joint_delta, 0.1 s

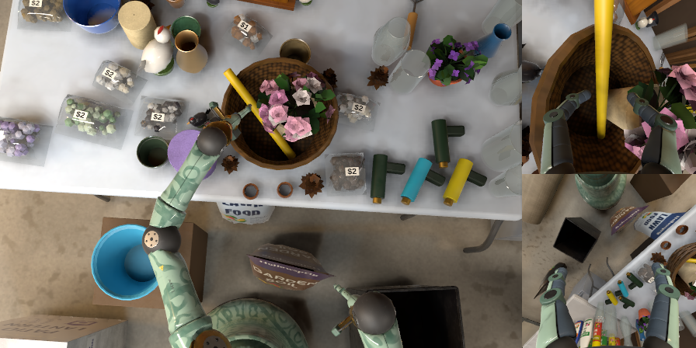R joints 149 4 -103 71 140 -100 -25, 354 57 384, 0 0 -100, 0 100 0, 83, tips 0 -50 96, 0 49 97. L joints 53 73 -28 66 -112 54 -27, 491 557 164, 70 24 -67, 71 -31 63, 37, tips 0 24 96, 0 -24 97. Torso joints 265. Camera 259 225 1389, 13 14 -98, 75 -66 0

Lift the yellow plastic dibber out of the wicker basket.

L497502500504501499503501t500500500i500499500
